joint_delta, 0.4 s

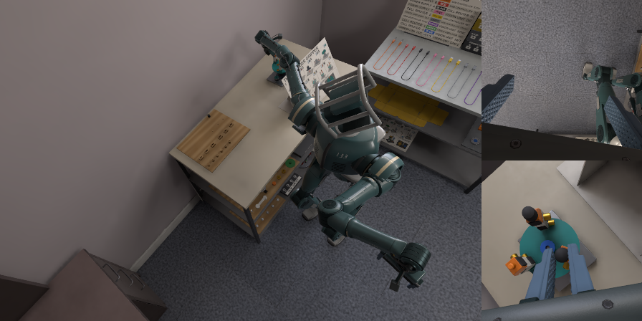R joints 74 125 -109 32 92 -88 -77, -264 -754 214, -48 15 -87, 31 95 0, 16. L joints 104 -7 62 100 69 115 79, 314 475 397, 0 0 -100, 0 -100 0, 110. Torso joints 392. Base. Camera 714 412 1548, -21 -48 -85, -77 62 -15

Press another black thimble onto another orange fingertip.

R499504504505499500501490 L500502501498501500500500 B500500500
